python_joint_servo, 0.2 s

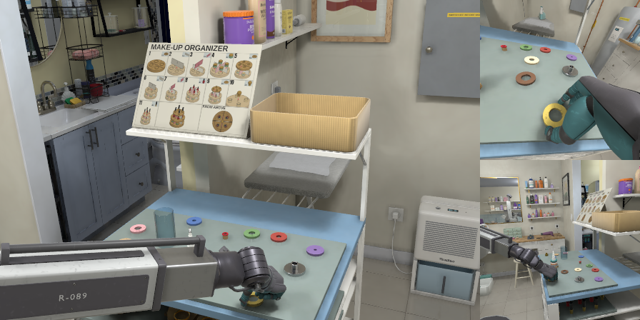R joints 35 76 92 39 -51 -26, 634 -262 28, 11 41 -90, 95 -32 -2, 29, tips 16 11 123, 15 74 123, 6 36 87, -8 31 78, -18 33 70. Torso joints 697. Base. Camera -277 -718 775, 83 44 -35, 46 -89 -4
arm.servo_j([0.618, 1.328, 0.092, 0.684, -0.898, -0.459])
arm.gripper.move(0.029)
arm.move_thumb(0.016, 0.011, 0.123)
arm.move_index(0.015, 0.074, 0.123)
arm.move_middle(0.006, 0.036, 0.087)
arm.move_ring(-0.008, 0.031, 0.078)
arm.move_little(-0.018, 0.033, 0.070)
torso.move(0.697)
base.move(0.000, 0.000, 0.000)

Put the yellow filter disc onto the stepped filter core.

arm.servo_j([0.617, 1.325, 0.091, 0.687, -0.893, -0.463])
arm.gripper.move(0.013)
arm.move_thumb(0.015, 0.023, 0.121)
arm.move_index(0.016, 0.066, 0.122)
arm.move_middle(0.006, 0.035, 0.086)
arm.move_ring(-0.008, 0.031, 0.076)
arm.move_little(-0.018, 0.032, 0.069)
